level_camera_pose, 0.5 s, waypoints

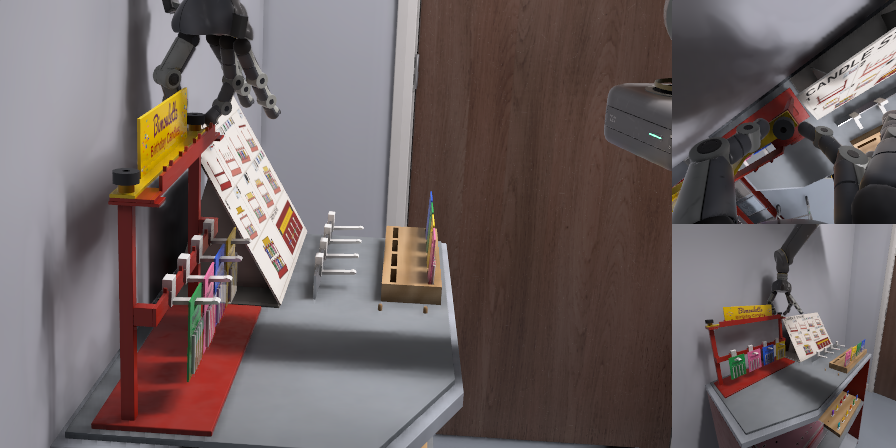R -191 250 1483, -17 99 1, 67 11 73, 38, tips 0 -32 176, 30 124 157, 0 30 178, -30 123 158. Base. Camera 564, 1 27 96, 100 -4 0
R452562621483599501567511573038t500500500i500500500m500500500r500500500 B500500500

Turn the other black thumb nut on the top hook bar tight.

R452562621483599501567511573027t500506500m500494500r500502498
